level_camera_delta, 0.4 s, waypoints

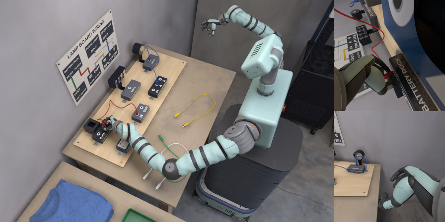R 225 1037 1291, -44 83 -36, -63 0 77, 24, tips 13 14 90, 13 65 92, 5 36 62. L -336 1186 743, -87 49 -3, 4 1 -100, 0, tips 13 -32 90, 15 -51 93, 6 -38 53. Base. Camera 2120, 0 82 58, 100 0 0

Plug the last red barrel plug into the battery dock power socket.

R502501501500500500501t500500500i500500500m500501499 L504499499500500500502t500502500i500499500m500500500 B500500500
